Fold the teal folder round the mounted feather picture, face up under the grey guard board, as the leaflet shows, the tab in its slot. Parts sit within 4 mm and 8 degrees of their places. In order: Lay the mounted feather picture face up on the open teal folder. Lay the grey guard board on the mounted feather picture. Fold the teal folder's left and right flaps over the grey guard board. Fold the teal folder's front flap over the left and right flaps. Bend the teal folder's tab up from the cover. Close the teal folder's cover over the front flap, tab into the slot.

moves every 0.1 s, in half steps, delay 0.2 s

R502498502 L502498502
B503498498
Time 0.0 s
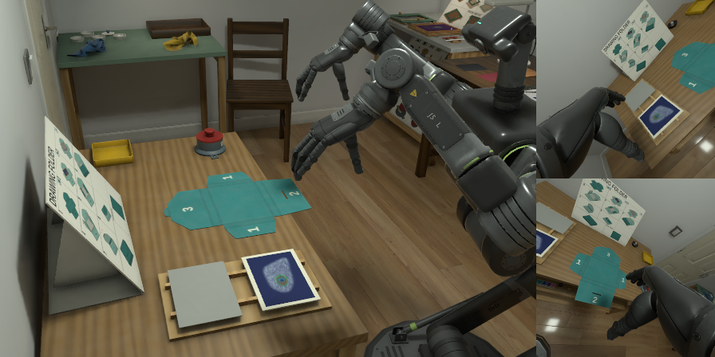C529 R539619572500600500400500494096t515488623i521606624m504606625r487607622l472604602e582596646 L531616469500600500600500506096t515512623i521394624m504394625r487393622l472396602e600608420

B512491493
B524483485
L492500508 B535474478
B543468473
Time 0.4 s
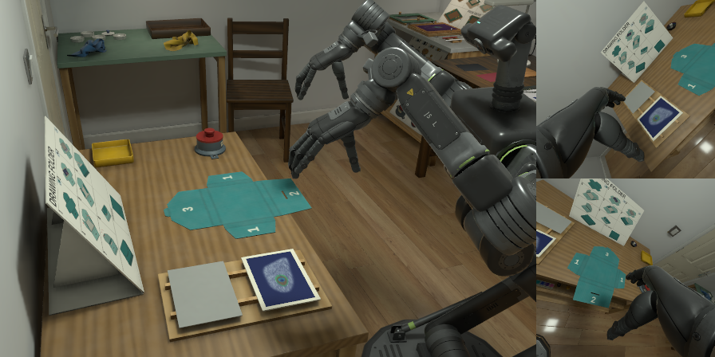C529 R536618576500600501400500496096t515488623i521606624m504606625r487607622l472604602e579596651 L527615473500600501600500504096t515512623i521394624m504394625r487393622l472396602e593608424

B548463471
B550462469
B548464470
B543468473
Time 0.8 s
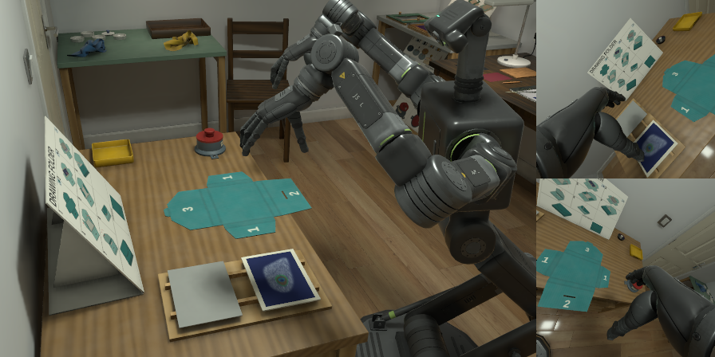C529 R517619601501600500400501504096t515488623i521606624m504606625r487607622l472604602e569597670 L499616499501600500600499496096t515512623i521394624m504394625r487393622l472396602e563608443

B536473478
B526481484
B514490491
hold
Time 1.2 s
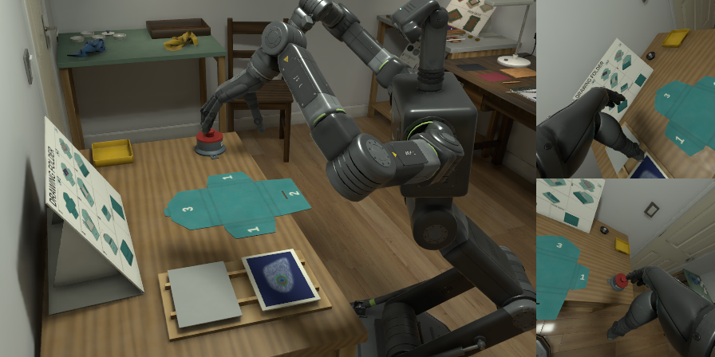C529 R506619620501600500401501511096t515488623i521606624m504606625r487607622l472604602e562596685 L481616520501600500599499489096t515512623i521394624m504394625r487393622l472396602e542608459

hold
hold
hold
hold
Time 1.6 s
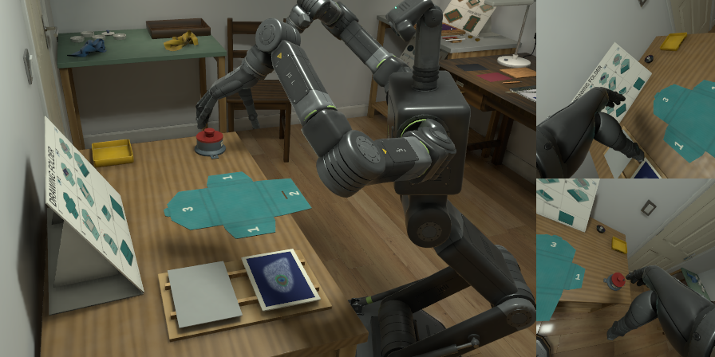C529 R507618620500600500401500511096t515488623i521606624m504606625r487607622l472604602e561596686 L481615520500600500599500489096t515512623i521394624m504394625r487393622l472396602e540608460

hold
hold
hold
hold
